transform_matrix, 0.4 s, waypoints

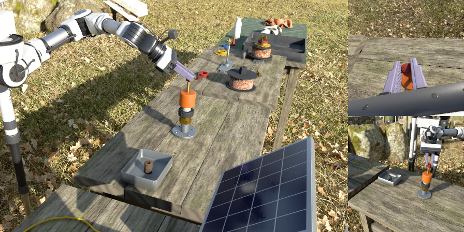R 850 54 223, 83 7 -56, 8 -100 -1, 18. Camera 865 -1024 612, -5 89 -45, 99 8 6
matrix: 0.557 0.081 0.826 0.850 0.038 -0.997 0.072 0.054 0.829 -0.009 -0.559 0.223; gripper: 0.018

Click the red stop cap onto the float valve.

matrix: 0.557 0.081 0.826 0.849 0.038 -0.997 0.073 0.053 0.829 -0.009 -0.559 0.217; gripper: 0.009
